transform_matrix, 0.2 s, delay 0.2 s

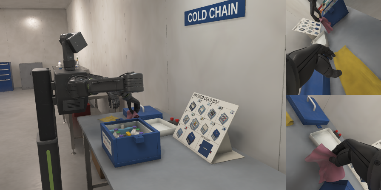R 401 -71 152, -1 1 -100, 94 35 0, 0, tips 12 36 103, 17 49 105, 4 48 105, -10 43 102, -23 45 92. L 360 310 112, 0 0 -100, -25 97 0, 46, tips 12 -10 104, 18 -68 105, 3 -69 106, -11 -68 102, -23 -71 91. Base. Camera -74 -1621 563, 33 93 -18, 94 -34 -4
right matrix: -0.350 0.937 -0.006 0.401 0.937 0.350 0.009 -0.071 0.010 -0.002 -1.000 0.152; gripper: 0.000; thumb: 0.012 0.036 0.103; index: 0.017 0.049 0.105; middle: 0.004 0.048 0.105; ring: -0.010 0.043 0.102; little: -0.023 0.045 0.092
left matrix: -0.969 -0.246 0.002 0.360 -0.246 0.969 -0.003 0.310 -0.001 -0.003 -1.000 0.112; gripper: 0.046; thumb: 0.012 -0.010 0.104; index: 0.018 -0.068 0.105; middle: 0.003 -0.069 0.106; ring: -0.011 -0.068 0.102; little: -0.023 -0.071 0.091
base: 0.000 0.000 0.000

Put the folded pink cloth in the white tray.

right matrix: -0.118 0.993 -0.002 0.439 0.993 0.118 0.002 -0.097 0.002 -0.002 -1.000 0.134; thumb: 0.015 0.045 0.099; index: 0.017 0.042 0.102; middle: 0.004 0.045 0.104; ring: -0.010 0.044 0.102; little: -0.023 0.046 0.092
left matrix: -0.969 -0.245 0.001 0.360 -0.245 0.969 -0.002 0.310 -0.001 -0.002 -1.000 0.112; ring: -0.011 -0.069 0.102
